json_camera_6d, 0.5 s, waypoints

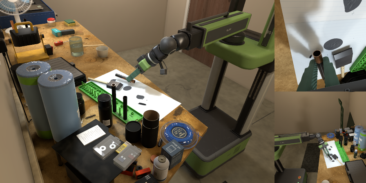R -35 -66 1030, -65 51 57, -43 37 -82, 15. Camera 572, 3 -82 -57
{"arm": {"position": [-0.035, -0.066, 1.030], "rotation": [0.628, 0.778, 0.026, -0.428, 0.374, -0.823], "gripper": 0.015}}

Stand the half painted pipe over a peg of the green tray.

{"arm": {"position": [-0.053, -0.061, 0.966], "rotation": [0.439, 0.790, -0.428, -0.437, -0.229, -0.870], "gripper": 0.000}}
